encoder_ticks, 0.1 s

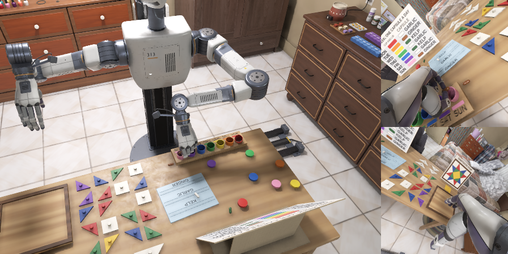R joints -40 73 83 119 89 -96 12, 354 -494 278, 0 0 -100, 100 0 0, 96, tips 15 -12 123, 21 106 124, 4 106 125, -13 107 122, -28 104 102. L joints 84 22 -98 118 -137 90 -79, 476 5 48, 0 -1 -100, -100 -2 0, 0, tips 18 -35 106, 19 -55 108, 7 -44 67, -10 -41 60, -21 -41 55. Torso joints 579. Base. Camera 1266 -197 1025, -68 20 -71, 27 96 1
1594,2876,2988,3403,3063,951,2186,96,15,-12,123,21,106,124,4,106,125,-13,107,122,-28,104,102,3003,2302,930,3396,491,3068,1147,0,18,-35,106,19,-55,108,7,-44,67,-10,-41,60,-21,-41,55,579,0,0,2048

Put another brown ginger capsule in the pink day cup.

1595,2876,2988,3404,3063,951,2186,96,15,-12,123,21,106,124,4,106,125,-13,107,122,-28,104,102,2988,2283,922,3392,483,3098,1189,0,17,-37,105,19,-53,106,7,-44,67,-10,-40,61,-21,-41,54,579,0,0,2048
